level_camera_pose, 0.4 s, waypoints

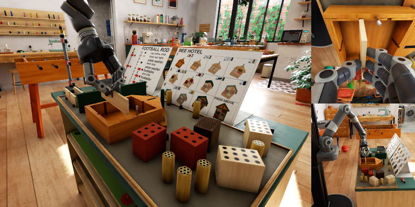R -157 159 554, 37 89 -27, 77 -13 63, 5, tips 0 -15 176, 30 12 178, 0 13 178, -30 11 177. Camera 309, 0 36 93, 100 0 0
R461540388537589473577487563005t500500500i500500500m500500500r500500500

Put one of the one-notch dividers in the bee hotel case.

R461540388539587470577487562001t500502499i500500499m500497498r500501500
